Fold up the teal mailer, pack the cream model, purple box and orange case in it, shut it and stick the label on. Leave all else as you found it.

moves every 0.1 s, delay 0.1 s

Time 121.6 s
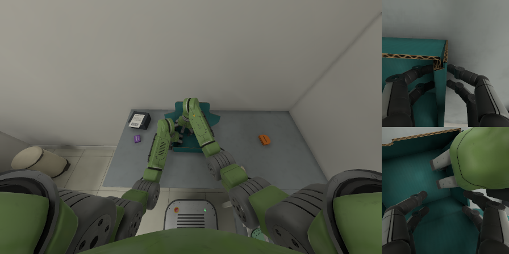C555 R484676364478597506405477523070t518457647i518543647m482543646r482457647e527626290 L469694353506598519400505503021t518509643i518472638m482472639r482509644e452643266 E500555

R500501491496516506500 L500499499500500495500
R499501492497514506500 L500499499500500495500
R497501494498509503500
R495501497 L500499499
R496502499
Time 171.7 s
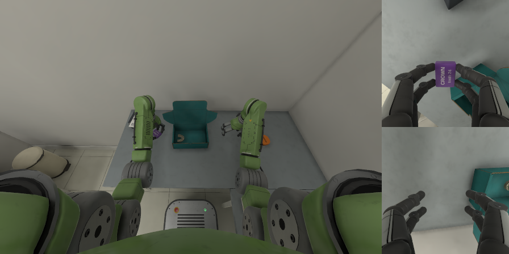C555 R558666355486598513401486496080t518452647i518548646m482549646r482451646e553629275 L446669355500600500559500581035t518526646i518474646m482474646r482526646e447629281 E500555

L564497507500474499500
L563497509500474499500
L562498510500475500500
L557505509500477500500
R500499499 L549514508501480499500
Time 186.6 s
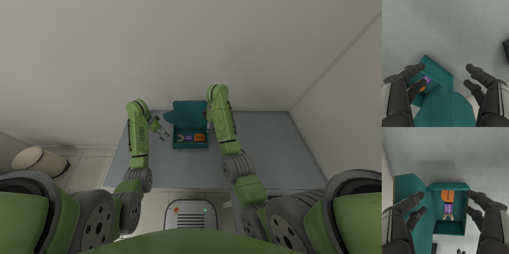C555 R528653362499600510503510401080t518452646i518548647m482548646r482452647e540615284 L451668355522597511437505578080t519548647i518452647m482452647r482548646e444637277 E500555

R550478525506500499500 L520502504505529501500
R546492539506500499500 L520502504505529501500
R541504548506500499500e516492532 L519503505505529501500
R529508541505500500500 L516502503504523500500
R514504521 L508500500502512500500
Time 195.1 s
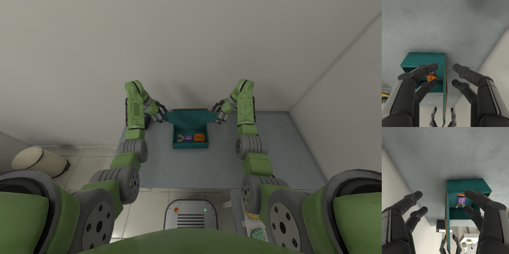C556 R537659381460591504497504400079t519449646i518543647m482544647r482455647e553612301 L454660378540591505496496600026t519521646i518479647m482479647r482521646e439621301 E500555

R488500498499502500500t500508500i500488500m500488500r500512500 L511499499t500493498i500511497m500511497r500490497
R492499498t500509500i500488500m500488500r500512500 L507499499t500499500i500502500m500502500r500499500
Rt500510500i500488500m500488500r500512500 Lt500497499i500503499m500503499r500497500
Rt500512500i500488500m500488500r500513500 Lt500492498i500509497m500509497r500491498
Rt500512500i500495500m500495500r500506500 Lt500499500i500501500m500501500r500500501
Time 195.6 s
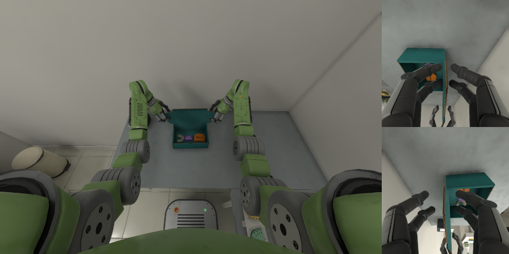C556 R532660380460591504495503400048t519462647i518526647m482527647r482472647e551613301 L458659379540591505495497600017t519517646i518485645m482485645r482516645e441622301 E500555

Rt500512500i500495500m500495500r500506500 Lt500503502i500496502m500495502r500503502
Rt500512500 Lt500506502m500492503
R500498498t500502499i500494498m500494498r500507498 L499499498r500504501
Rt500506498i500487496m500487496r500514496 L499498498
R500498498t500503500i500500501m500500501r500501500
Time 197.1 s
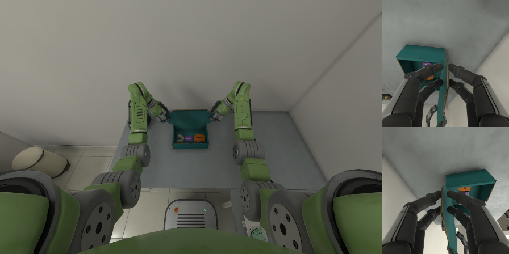C555 R532660379459591509485503401005t519488647i518509647m482510647r482490647e551615297 L458660377540591509484497599006t519511647i518489647m482489647r482511647e441624298 E500555

R498501491501517501500t500511495i500485492m500483491r500515492 L503500491501482499500t500501500i500505500m500500499r500495500
R497501489502522501500t500523488i500472481m500469480r500529481 L504500489502477499500t500494497i500508497m500509496r500492497
R495500487502524501500t500531481i500464471m500459469r500538470 L505500487502475499500t500481490i500522487m500525486r500478487
R494500488502525501500i500466473 L506501487501475498500t500470483i500534475m500538475r500466475
R493500490501525502500m500461471 L507500489501475498500t500469480i500536472m500541470r500463471
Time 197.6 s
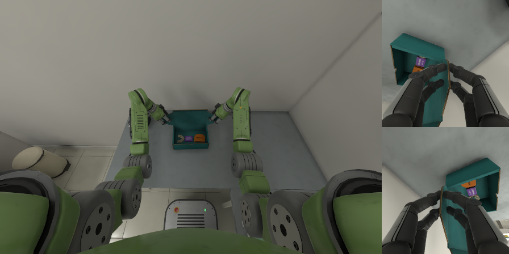C555 R531660375464590523455505411000t519490646i518502645m482507646r482495646e549623286 L459660373536590524453495588000t519510647i518496646m482491646r482505646e444632287 E500555

R492500491501525502500 L508501491501475498500m500540471
R491500491501524502500i500466474 L509501492501474498500
R491501491501524503500 L510501491501474498500t499471482m500539472
R490501491502525503500 L510500491501475498500m500538472
R489500492502525502500 L511500492502476498500
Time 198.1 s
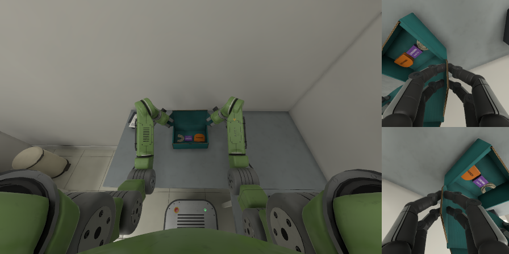C555 R528660371475589538421504439000t519490646i518503645m482507646r482494646e546630274 L462660369523589539419496558000t519508646i518496645m482493646r482505646e448639276 E500555

R489500493502525502500 L512501494502475497500
R489501495502524503500 L512501495502475497500
R488501495502524503500 L512501496502475497500
R488501495503524503500 L512501496503475497500
R488502494506523504500 L512502495505476497500
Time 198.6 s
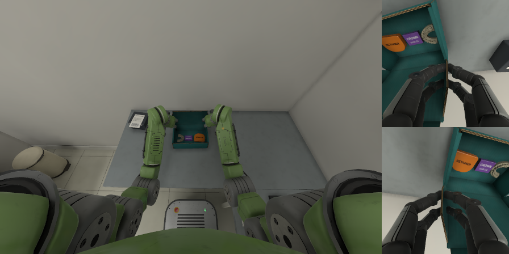C555 R524661369492587549402502480000t519491645i518503645m482506646r482494646e542634268 L467661367506587549401498516000t518508646i518496645m482493646r482505646e452642269 E500555

R490506492511519504500 L511505492510480497500
R493510488517512503500 L508509488516487498500
R496513485521505502500 L505513485521494499500
R498516484524500501500 L502515484524499500500
R500518486526498500500 L501518485526502501500
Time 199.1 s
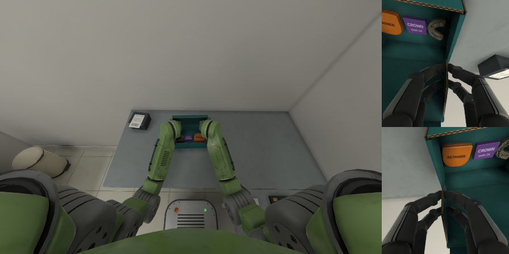C555 R521664365504574567400497509000t519491645i518503645m482506646r482494646e543640253 L470664363493574567401503485000t518508646i518496645m482493646r482506646e452646254 E500555

R500519488526497499500 L500519488526503502500
R499516491521497499500 L501516491521503502500
R498509495i500466475r500538471 L502509495
hold
R499500500501499500500
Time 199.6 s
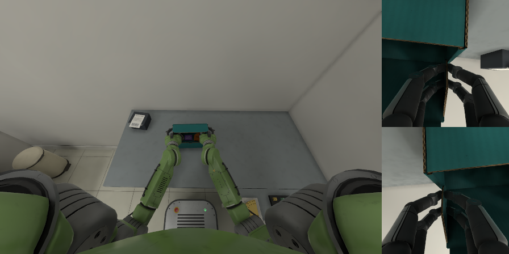C555 R521671361502546589400495505000t519491645i518503645m482506646r482494646e551644235 L470671359493546589401506489000t518508646i518496645m482494645r482506646e444647234 E500555

hold
hold
hold
R498499499t500515492i500481489m500479488r500522487 L501500499
R498499498t500499500i500499500m500499500r500501500
R499498497i500501500m500501500r500499500
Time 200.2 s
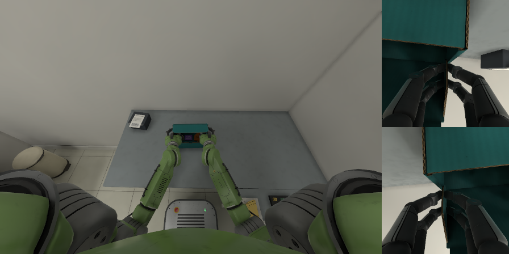C555 R521671361501546589400494505000t519491645i518503645m482506646r482493646e551644234 L470671359493546589401506489000t518508646i518496645m482494645r482506646e443647233 E500555

R499498496t500499500i500501500m500502500
R499498496t500499499i500502499m500502499r500500499
R499498496t500498500i500502500m500503500r500500499
R499498497t500491500i500512501m500511501r500491499
R500497493500499498500t500484500i500518501m500516501r500483499
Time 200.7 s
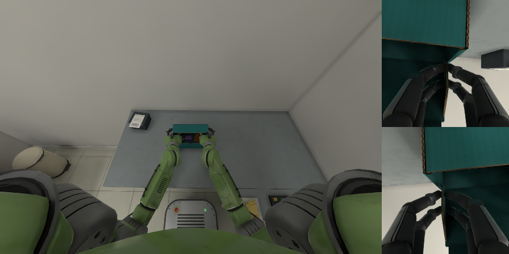C555 R521670359501545589400494504003t519486646i518506645m482509646r482489647e551643233 L470671359494546589401506490000t518508646i518496645m482494646r482506646e443647233 E500555

R504491477499492490500t500477499i500522501m500520500r500476498
R507485460496485481500t500479500i500522501m500520500r500479500
R506479453493482477500t500483500i500521500m500520500r500482500
R501473455490482478500t500486501i500521500m500520500r500484501
R495465462486482479500t500492501
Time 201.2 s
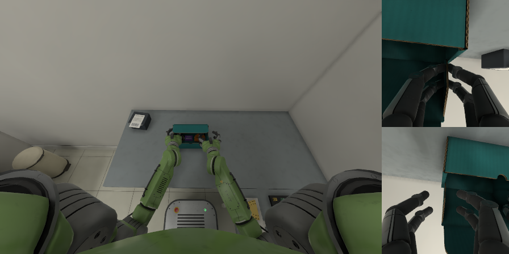C555 R523665345496550586402516486058t519459646i518533647m482534647r482463646e557639221 L471671359494546589401505490000t518508646i518496645m482493646r482506645e443647233 E500555

R488459471482482481500t500497500
R481457482479481482500e486487536 Le500501500
R475458492479480482500 Lt500471481i500535474
R470459505480478482500
R467461515482477483500
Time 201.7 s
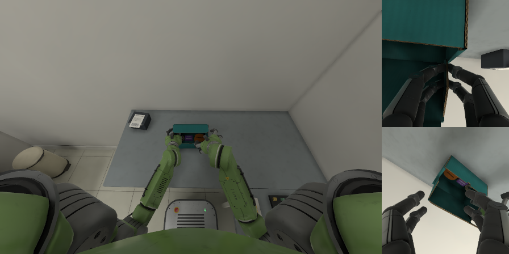C555 R516645332492576565424537447080t519452646i518548646m482547646r482452647e554632231 L470671359493546589401505490000t518508646i518496645m482493646r482505645e443647234 E500555

R468465521483477484500
R471472525484477485500
R476487532484475487500
R483502540485473488500
R487511545485472489500
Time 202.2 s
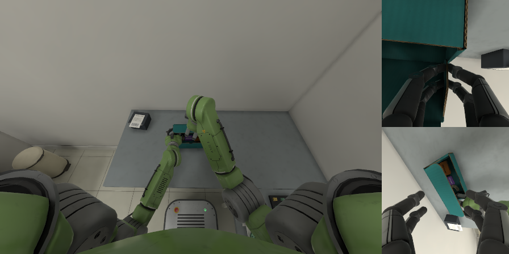C555 R501631342495593535465532412080t519452646i518548646m482548646r482452647e536612263 L471671359493546589401505490000t519508646i518496645m482493646r482505645e443647233 E500555

R488512545486473490500
R492508530491481494500
R497503511
hold
hold
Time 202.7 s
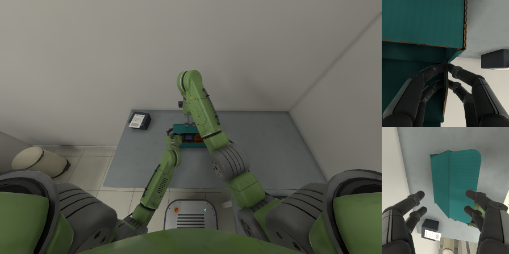C556 R496635358500599515503515401080t519452646i518548646m482548646r482452647e528599283 L471671359493546589401505490000t519508646i518496645m482493646r482505645e444647232 E500555

R501500498501500500500
hold
hold
R500504499 L501499499t500483491i500522487m500523487r500477486
R501508497 L501498497t500498499i500502499m500503499r500497499
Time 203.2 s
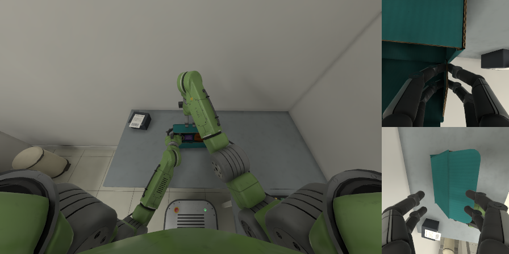C555 R496635359500599516503516401080t519452646i518548646m482548646r482452647e527600283 L470671359493546589401505490000t519508646i518496645m482493646r482505645e443647233 E500555

R501510496501500500500 L501498496t500501500i500499500m500499500r500501500
R501509495 L501498496t500501500i500499500m500499500r500501500
R500509495501501500500 L501498496t500501499i500499499m500499499r500501499
R501509495501501500500 L500498496t500502499i500498499m500499499r500502499
R501505497 L500498496t500508500i500490501m500492500r500510500
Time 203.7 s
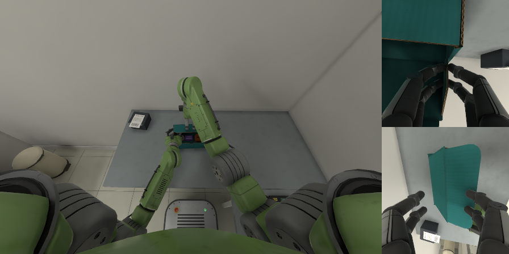C555 R496640357500599517503517401080t519452646i518548646m482548646r482452647e528604281 L471670358493546589401505490001t519511646i518493645m482490647r482508646e443647232 E500555

L499497493500501501500t500515500i500484501m500485500r500515501
R500500499 L490492479497503506500t500518500i500480501m500481500r500519501
L479488464494506511500t500518501i500479501m500481501r500520501
L473486456491507513500t500517500i500480500m500482500r500520500
L469485459489505512500t500517500i500480500m500482500r500520500
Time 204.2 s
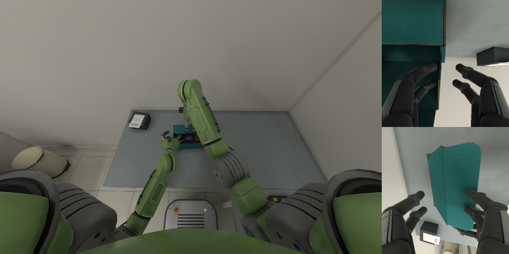C555 R496641356500599517502517402080t519452646i518548646m482548646r482452647e528605280 L466668349494549587400497494040t519530646i518474646m482472646r482526647e440645224 E500555

Ri500501501 L462483479486499507500t500518500i500481500m500480499r500520500
L456483502482493500500t500518500i500481500m500480500r500519500
L457485521479488495500t500517500i500481500m500481500r500519500
L464489531477485493500t500518500i500481500m500483500r500519500
L482498542476483493500t500514501i500481500m500483500r500518500
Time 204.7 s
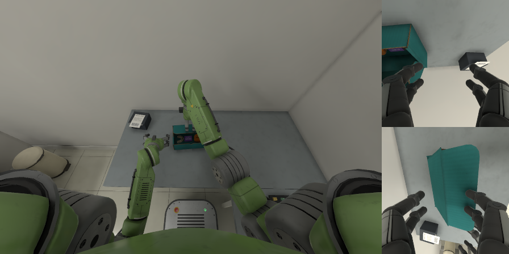C555 R496641357500598518502518402080t519452646i518548647m482548646r482452647e528605281 L447661342488571570401489493097t519557647i518445647m482443647r482556647e446645228 E500555

L499507550476482492500
L508510554476481492500t500506500
Ri500500499 L510511553476481493500
L510511552477482493500t500502499
L510512550478483492500
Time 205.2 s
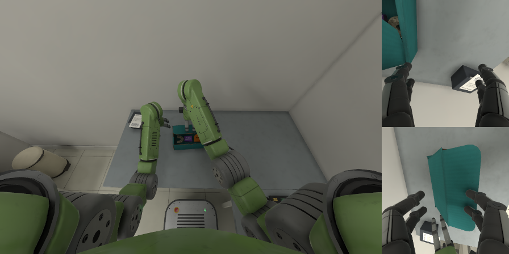C555 R496641356500598517502517402080t519452646i518548647m482548646r482452647e529605280 L444665366484594528406494465126t519574647i518426647m482426647r482574647e450638278 E500555

L515514541483492492500
L523518530489504491500
L530522519497515490500
L534522513502522489500
L536524509504526489500
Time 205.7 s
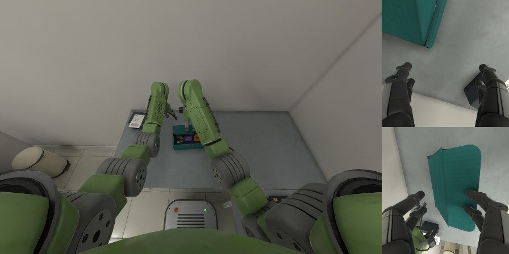C556 R496641356500598517502517402080t519452646i518548646m482548646r482452647e529605279 L454674385496600500407496462126t519574646i518426647m482426647r482574647e452617307 E500555

Ri500500501 L535523509505525489500
L526518501504518492500
R501501500 L515510493503510495500
R500507498501500500500 L506505491
R500513496502500500500 L501501495501501499500
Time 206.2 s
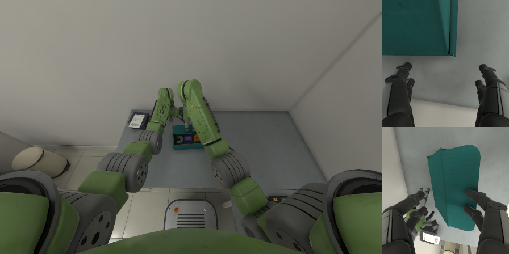C556 R496642356500598517502517402080t519452646i518548647m482548646r482452647e528605279 L469684387511599503401511497126t519574646i518426647m482426647r482574647e454616308 E500555

R500517495502500500500
R501518496502500500500
R501519497502500500500
R500520499503500500500
R500519501503500500500
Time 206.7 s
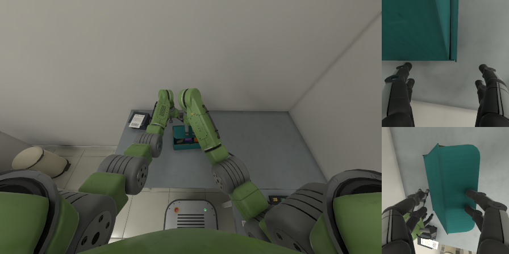C555 R496651355500598520502520402080t519452646i518549647m482549646r482452647e530612276 L469684387512599504401512498126t519574646i518426647m482426647r482574647e454617307 E500555

R500519502503500500500
R501518504504500500500i500499499m500498501
R501518505505500500500
R501518507506500500500m500496501
R501517508506500500500i500498500m500495501
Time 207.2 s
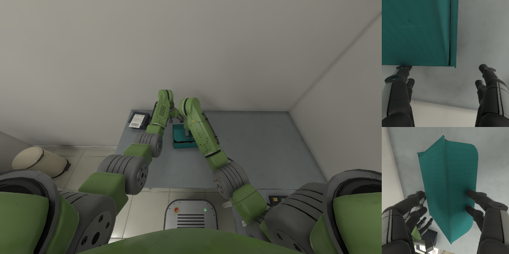C555 R496659356500597525502525403081t519452646i518549646m482551646r482452647e531617274 L469684387512599504401512497126t519574646i518426647m482426647r482574647e454617307 E500555

R501517505 Li500501499
R501517502i500498500m500494501
R501512500501500500500
R501505500i500498500m500494500
Ri500498501m500494500 Li500499500
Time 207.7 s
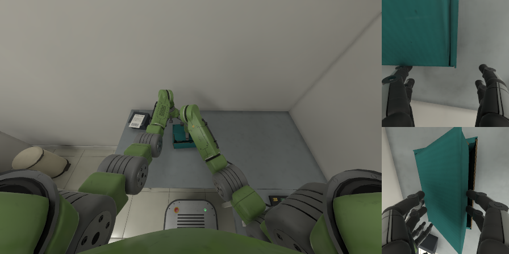C555 R496667358499596529502529404080t519452646i518548646m482550647r482452647e531621273 L469684387512599504401512497126t519574646i518427646m482426647r482574647e454617307 E500555

Rm500494500
R501500500 Lt500497500i500503500m500502500r500498500
R500504500499499500500m500494501 Lt500492500i500509500m500508500r500492500
R500509500497497500500 Lt500488500i500513500m500512499r500489499
R500511499495496499500 L500499499t500489500i500513500m500511499r500490499
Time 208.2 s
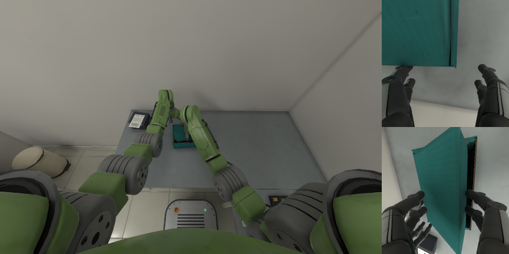C555 R496669358499596527503527404079t519452646i518547647m482548647r482452647e531621274 L469684387512599504401512497121t519569647i518432646m482431647r482568647e454617307 E500555

R500511497495497499500i500501500 Lt500492500i500513500m500510499r500490499
R500509494493498499500m500496500 Lt500494500i500513500m500512500r500488500
R501507491492499500500 L499498499t500495500i500513500m500513500r500488500
R501508491490500500500r500502500 L489490503500499500500t500495500i500513500m500513500r500488500
R501508493488500499500t499504501 L477480507501497501500t500493500i500513501m500512500r500488500
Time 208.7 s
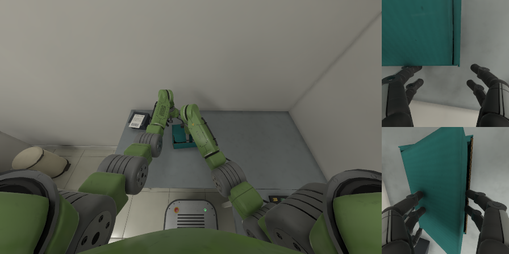C555 R496673356499598517508518402082t519449646i518548647m482547647r482449646e530620276 L469684387512599504401512497092t519557647i518448646m482448646r482553647e454617307 E500555

R500508495487500499500m500498500r500505501 L470466504504501502500t500492500i500513500m500512500r500488500
R500508496488500499500t499505501r500506501 L467458496507508504500t500491500i500512500m500512500r500488500
R500509496492500499500r500507501 L465456489508514508500t500491500i500512500m500512500r500488500
R500508497495500499500t500503501m500500499 L461461484507518513500t500491500i500512500m500512500r500488500
R500507497497500500500t500502500r500508501 L457478478506523519500t500491500i500506500m500511500r500489500
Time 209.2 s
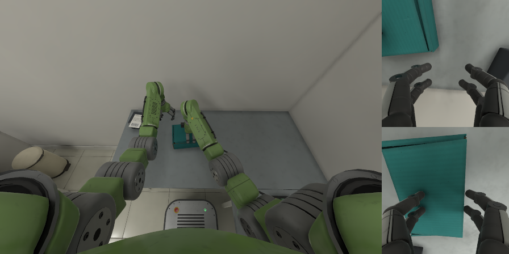C556 R496676354500600501508501400079t518452647i518548647m482546647r482449646e528616283 L454667387507599512400506506062t519545647i518466646m482465646r482535647e449620303 E500555

R501503498t501499500m500502500 L454496474504527525500t500488500i500505500m500505500r500495500e498524472
Rm500503500r500507500 L452506471503529529500t500488500i500503500m500504500r500495500e499529464
R501503497t500498499r500508500 L451507471503530530500t500488500i500503500e499530457
L450507471504530531500t500494498i500512497m500512497r500487497e498530449
Rr500507501 L450509470504530531500t500498500i500501500m500501500r500499500e497529442
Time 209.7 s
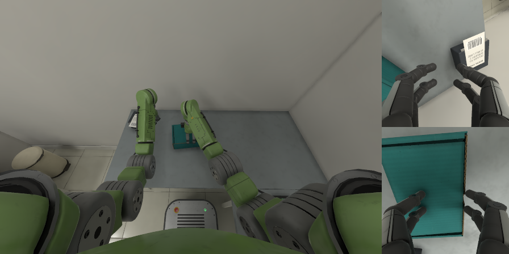C555 R496676354500600500508500400079t519453647i518548647m482547646r482451646e528616284 L429663375474593526421464549037t519528647i518475646m482475646r482525647e447632287 E500555

L450509470504530530500t500499500e497527438
L450508470504530530500
L450509471505530530500
L452512474506528529500t500499500
L470520492509519519500
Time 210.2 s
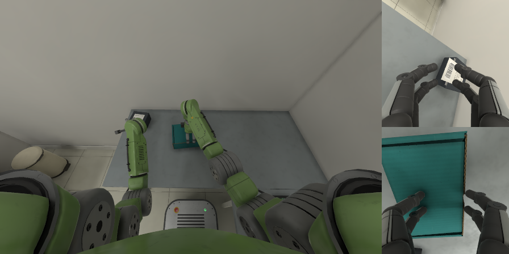C555 R496676355500600500508500400079t518452646i518548647m482548646r482452646e528616284 L401666361451569553484433573032t519525646i518477646m482477646r482523646e446645255 E500555

L489528512512509509500
L500523516510503503500
hold
hold
hold
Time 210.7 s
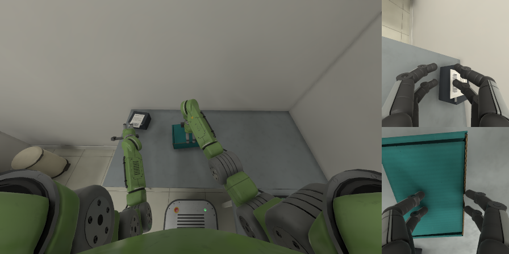C555 R496676355500600500508500400079t518452646i518548647m482548646r482455646e528616284 L394675363451552570509423563032t519524646i518476646m482477646r482524647e447647245 E500555

Rr500503501
Rr500503501
L501500500
L501500501
Rr500503500
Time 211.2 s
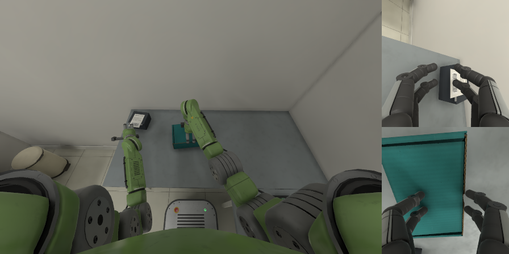C555 R496676355500600500508500400079t518452646i518548647m482548646r482454647e528616285 L394675363451552570509423563032t519524646i518476646m482477646r482524647e447647245 E500555

Rr500502500
hold
hold
R501495498t500505500i500496499m500494500r500506500 L502500508t500495500i500504500m500504500r500495500
R502488498499499499500t500511500i500490499m500489500r500511500 L503502516
R502483502499495500500t500512500i500488500m500488500r500512500 L504502520i500504500m500505500r500495500
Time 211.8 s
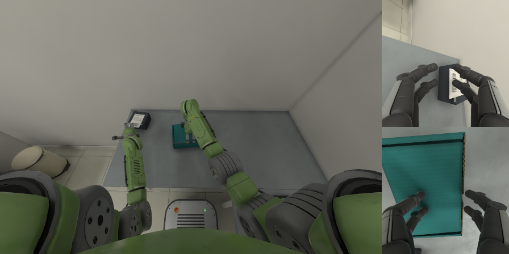C555 R496675354500600499508499400075t518455646i518546646m482545646r482456647e528615285 L394675366451552570509423563028t519522646i518478646m482478646r482522647e447647247 E500555

R503485505498490500500t500512500i500488500m500488500r500512500 L504501519t500495500i500504500m500504500r500495500
R504487509498484500500t500511500i500488500m500488500r500512500e498483513 L504500516i500504500m500504500r500495500
R505492511498480500500t500511500i500488500m500488500r500512500 L503499512t500496500i500504500m500504500r500495500
R505493512499478500500t500511500i500488500m500488500r500512500 L502498506500501500500t500496500i500504500m500505500r500495500
R505495511499478500500t500512500i500488500m500488500r500512500 Lt500496500i500504500r500495500
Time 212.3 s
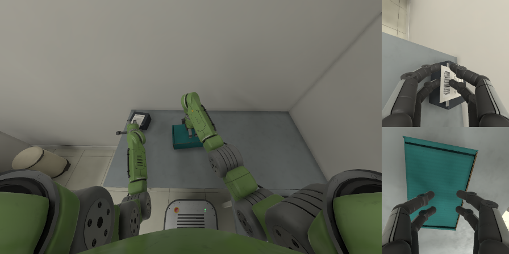C555 R498670358501600496533496406039t518473646i518528646m482527646r482474647e527610289 L395677374451552570509423563016t519515646i518484646m482484646r482514647e445646255 E500555

R505493511498479501500t500511500i500488500m500489500r500507500 Lt500496500i500504500m500505500r500495500
R506493511498479501500t500505500i500495500m500495500r500505500 L500499499t500496500i500505500m500505500r500495500
R506494512499478500500t500503500i500495500m500495500r500504500 Lt500496500i500505500m500505500r500495500
R505495512499478500500t500502499i500497499m500496499r500505499 Lt500496500i500505500m500505500r500495500
R505494512498479500500t500506498i500491497m500491497r500510497 L501499499t500496500i500505500m500505500r500496500
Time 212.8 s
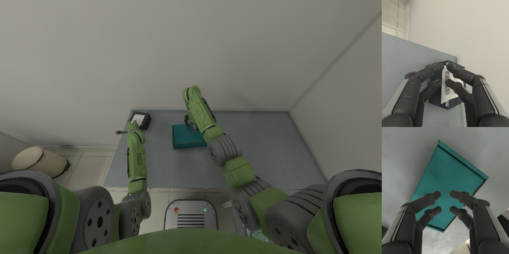C555 R500667365502600494567494426016t518485646i518516646m482516647r482484647e526603296 L395677374451552570510423563003t519509646i518490646m482490647r482508647e445646255 E500555

R505493512498479500500t500501500i500499500m500499500r500502500e498492515 L501498498t500496500i500505500m500500499r500500499e500500500
R505493512499479501500t500503499i500495498m500495498r500505498e498497514 L500494494t500499499i500502499m500503498r500496498e501501497
R505494511499479501500t500497502i500503502m500504502r500495502e499496514 L499489489t500496498i500506497m500508496r500491496e501502493
R505493511499478500500t500498501r500496501e498492514 L498483485t500498498i500504497m500506498r500493497e502502491
R505493511498478500500e498492515 L498479483e502501490
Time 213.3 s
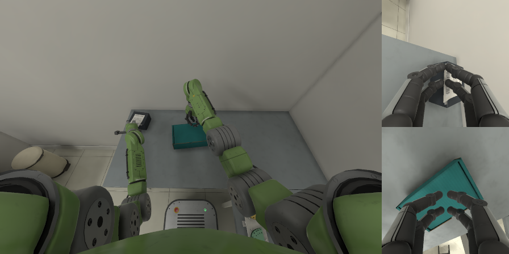C556 R502664371505600491590492457009t518487646i518512645m482512646r482489646e525599303 L395674371451552570510423563000t519506646i518493646m482493646r482506646e445646253 E500555

R505493510498478500500e498493515 L499474483r500495498e502500491
R506494511499479501500e499494513 L498474484i500503499e502499492
R506494512499479501500e499490513 L498474484e501499493
R505494511499480500500e498490513 L498476485e501499494
R503496506499487500500e498494508 L499483491e500500497
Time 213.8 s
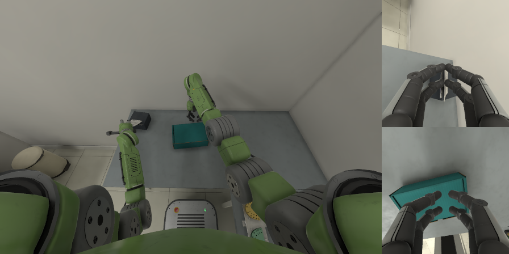C555 R505661378508599490600492496012t518486647i518514647m482515647r482486646e524594310 L394661363452552570510423563000t519506646i518493646m482493646r482506646e447646247 E500555

Le500500500
hold
L501499499
hold
hold
R501499499
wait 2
